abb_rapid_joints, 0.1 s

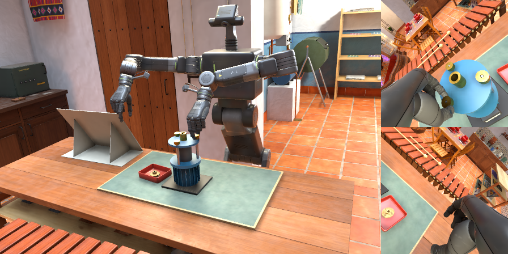R joints 106 62 -101 99 79 -59 33, 534 -309 1115, 0 0 -100, 99 15 0, 40, tips 15 9 125, 15 84 126, 6 43 74, -10 40 66, -22 39 59. L joints 103 24 -105 97 63 -68 79, 537 47 1068, 0 1 -100, -100 4 0, 8, tips 16 -30 124, 15 -63 126, 6 -44 64, -10 -41 57, -22 -41 52. Torso joints 376. Base. Camera 1573 611 1519, -82 -47 -33, -47 88 -7
T_ROB_R: MoveAbsJ [105.7,62.1,-100.8,99.4,78.6,-59.4,32.9], vmax, fine, tool0;
T_ROB_R: g_MoveTo 39.9;
T_ROB_R: Set_thumb [15.0,9.0,124.6];
T_ROB_R: Set_index [15.1,84.4,125.6];
T_ROB_R: Set_middle [6.1,43.4,74.0];
T_ROB_R: Set_ring [-9.7,40.3,65.7];
T_ROB_R: Set_little [-21.7,39.1,59.2];
T_ROB_L: MoveAbsJ [102.7,24.1,-105.3,96.9,63.0,-68.1,78.8], vmax, fine, tool0;
T_ROB_L: g_MoveTo 8.2;
T_ROB_L: Set_thumb [16.3,-30.2,124.0];
T_ROB_L: Set_index [15.1,-62.8,125.7];
T_ROB_L: Set_middle [6.1,-44.1,64.1];
T_ROB_L: Set_ring [-9.6,-41.0,56.9];
T_ROB_L: Set_little [-21.5,-41.1,51.6];
Set_torso [375.7];
Set_base [0.0,0.0,0.0];

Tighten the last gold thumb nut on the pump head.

T_ROB_R: MoveAbsJ [105.7,62.2,-100.8,99.4,78.6,-59.4,32.8], vmax, fine, tool0;
T_ROB_R: g_MoveTo 39.2;
T_ROB_R: Set_thumb [14.9,8.9,124.3];
T_ROB_R: Set_index [15.1,84.5,125.6];
T_ROB_R: Set_middle [6.1,43.4,74.1];
T_ROB_R: Set_ring [-9.8,40.3,65.1];
T_ROB_R: Set_little [-21.4,39.7,59.2];
T_ROB_L: MoveAbsJ [102.8,29.1,-106.0,96.1,71.1,-52.6,52.0], vmax, fine, tool0;
T_ROB_L: g_MoveTo 0.0;
T_ROB_L: Set_thumb [16.9,-46.4,118.6];
T_ROB_L: Set_index [17.8,-44.4,119.5];
T_ROB_L: Set_middle [6.1,-44.7,62.4];
T_ROB_L: Set_ring [-10.1,-41.6,56.3];
T_ROB_L: Set_little [-21.3,-41.3,50.9];
Set_base [-0.1,0.1,0.0];
